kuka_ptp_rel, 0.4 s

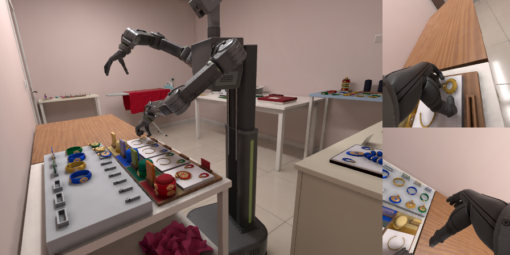R joints 127 47 -113 112 81 -69 67, 531 -167 374, 0 0 -100, 100 0 0, 81, tips 13 -10 103, 18 89 104, 3 90 105, -11 90 102, -24 88 86. L joints 50 -9 -92 68 24 -56 51, 426 -215 -6, -2 3 -100, -76 65 4, 28, tips 13 -12 90, 13 -67 91, 6 -37 62, -8 -34 55, -18 -33 49. Torso joints 812. Base. Camera 554 1036 378, -31 -91 -27, -94 34 -5

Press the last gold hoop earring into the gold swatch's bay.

R: PTP_REL {A1 0.03, A2 0.09, A3 0.00, A4 0.07, A5 -0.01, A6 0.00, A7 -0.01}
L: PTP_REL {A1 0.22, A2 0.47, A3 0.54, A4 -0.23, A5 3.48, A6 -1.79, A7 -2.42}
L: GRIP(28.2)
